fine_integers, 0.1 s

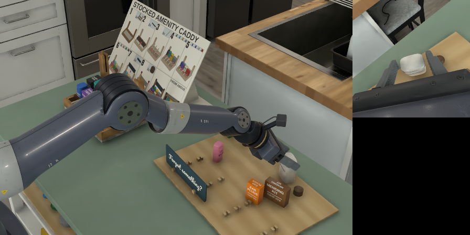R 854 -180 82, 68 -35 -65, -45 -89 1, 63. Base. Camera -37 -793 963, 51 63 -59, 78 -63 0
85372,-17998,8203,26129,-6213,12008,6265,0,0,0

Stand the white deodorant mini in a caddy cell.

85399,-17936,8156,26119,-6214,12039,6265,-1,8,-1
